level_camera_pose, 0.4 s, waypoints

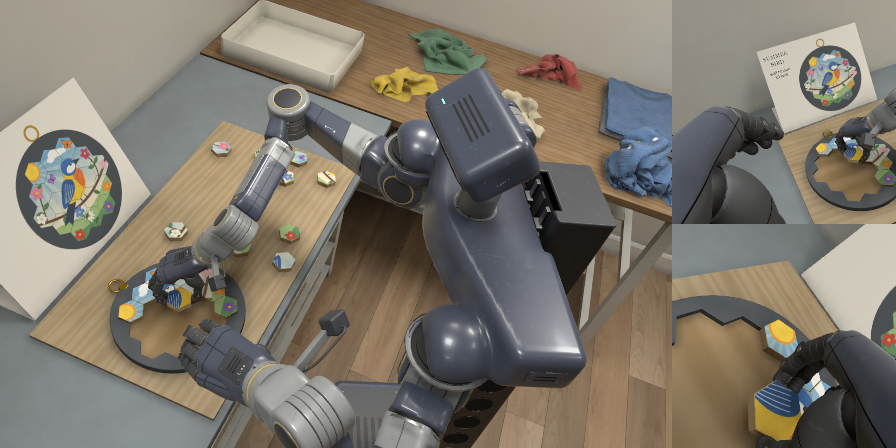R -192 1060 731, 0 100 1, -100 0 -8, 44, tips 15 17 124, 23 76 125, 6 76 125, -10 42 58, -22 42 52. L -40 738 428, 1 87 50, 89 21 -39, 96, tips 15 12 123, 21 -106 124, 4 -106 125, -13 -107 122, -28 -104 102. Base. Camera 1122, 10 73 67, 99 -13 0
R452765433500600501400500492044t500500500i500500500m500500500r500500500l500500500 L490685357501587550589521461096t500500500i500500500m500500500r500500500l500500500 B500500500

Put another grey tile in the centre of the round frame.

R452766430500600500401500486029t500507499i500496500m500496499r500499500 L490684357501587550589521461096
